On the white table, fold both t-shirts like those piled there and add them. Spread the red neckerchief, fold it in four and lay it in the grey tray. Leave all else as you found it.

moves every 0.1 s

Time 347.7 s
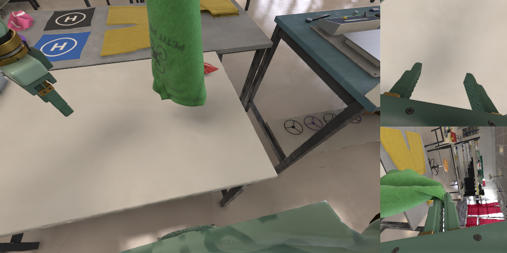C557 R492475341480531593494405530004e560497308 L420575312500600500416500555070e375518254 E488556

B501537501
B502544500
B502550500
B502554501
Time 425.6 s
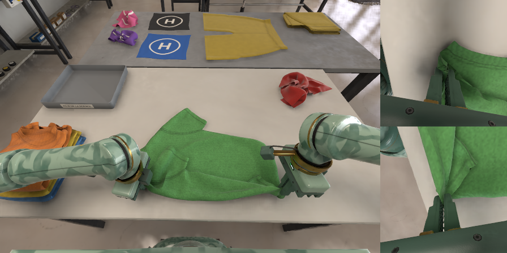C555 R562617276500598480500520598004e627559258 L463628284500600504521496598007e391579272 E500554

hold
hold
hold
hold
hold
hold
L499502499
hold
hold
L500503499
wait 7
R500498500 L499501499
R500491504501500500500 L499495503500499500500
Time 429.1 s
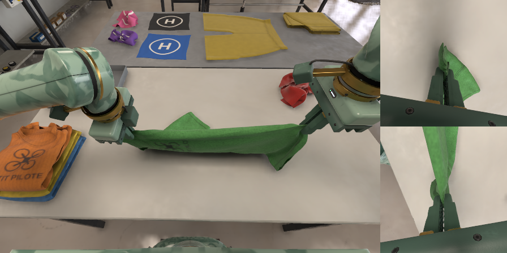C555 R563575301500600509500491600004e627539267 L459590307500598520508480598004e389552286 E500554

R500471522510500500500 L499472520507498499500
R500470523510500500500 L498472521508498500500
R500470524510500499500 L498472521508498500500
R500470525510500500500e493493511 L498472522508498500500e503489504
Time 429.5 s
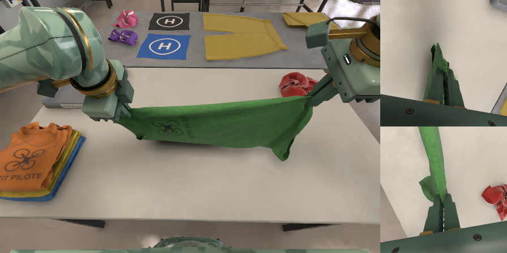C555 R563563311500597523500477597004e624535270 L459579316500595530505470595004e390545287 E500554

R500470525510500500500e492495511 L498472522508498499500
R500470525510500500500 L498472523508498499500
R499469525511500500500 L499471523509499500500
R500469525511500500500 L499470523510499500500
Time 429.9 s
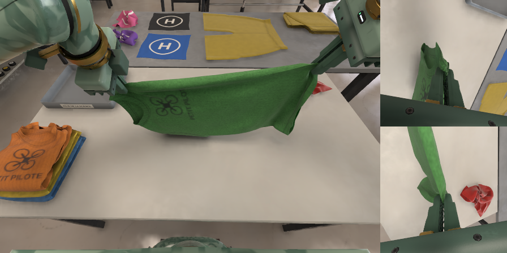C555 R563550322500593536500464593004e621532274 L458567325500591540503460591004e391540289 E500554

R500469525511500500500 L499470523511499500500
R500469525510500500500 L498471524510499499500
R500467525511500500500 L498471524510499499500e505497504
R500468525511500500500 L499472524510499500500e508499506
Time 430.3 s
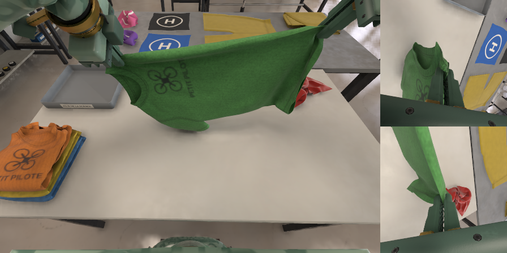C555 R563537333500587549499451587004e617528279 L458554336500585553501447585004e393537290 E500554

R500469526511500500500 L499474525510499500500
R500471526510500500500 L499476526510499500500
R500474526510501500500 L499479526510499499500
R500477527510501500500e485508515 L499481527509499500500
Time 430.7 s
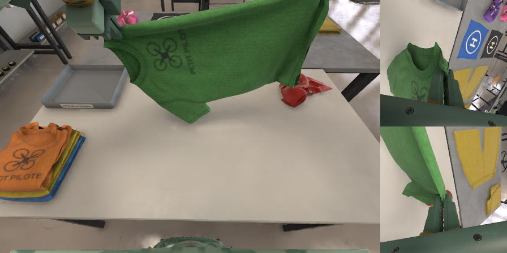C555 R563525344500579561500439579004e612527284 L457544347500577563500437577004e397537293 E500554

R500480528510500500500 L499484527508500500500
R500482530509500500500 L499485529508500500500
R500483530509500500500 L499486529508500500500
R500484531508500500500 L500487530508500500500
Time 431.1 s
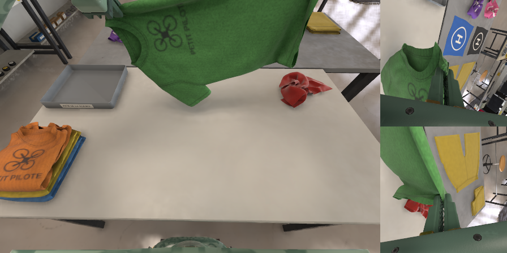C555 R563517356499571570500430571004e604530290 L457538359500571571500429571004e402539296 E500554

R500486531508500500500 L500488530508500500500
R500489531508500500500 L500491529507500500500
R500491531507501500500 L499494528507500500500
R500494530506501500500 L499497527506499500500
